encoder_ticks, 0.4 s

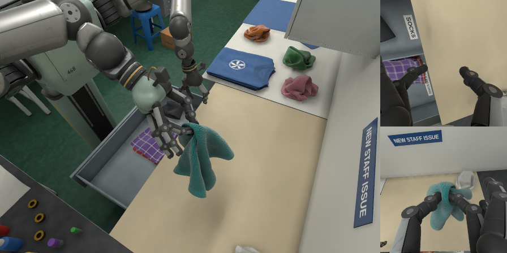R joints 133 31 -108 105 -68 -15 -107, 681 -124 1216, 81 2 -59, 1 -100 -1, 3, tips 0 -11 145, 23 77 145, 0 9 147, -23 77 145. L joints 116 44 -120 120 -64 -3 -27, 523 204 922, 25 -4 -97, 95 -17 26, 59, tips 0 39 145, 23 -103 129, 0 -37 146, -23 -103 129. Torso joints 691. Base. Camera 832 -357 1592, -32 49 -81, 87 49 -4
3561,2396,814,3247,1276,1873,833,3,0,-11,145,23,77,145,0,9,147,-23,77,145,3365,2547,683,3408,1315,2012,1740,59,0,39,145,23,-103,129,0,-37,146,-23,-103,129,691,0,0,2048

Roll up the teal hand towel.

3599,2383,831,3250,1300,1863,811,0,0,14,131,23,78,145,0,-28,122,-23,77,145,3366,2547,683,3408,1314,2013,1741,59,0,39,145,23,-102,129,0,-38,146,-23,-103,130,691,0,0,2048
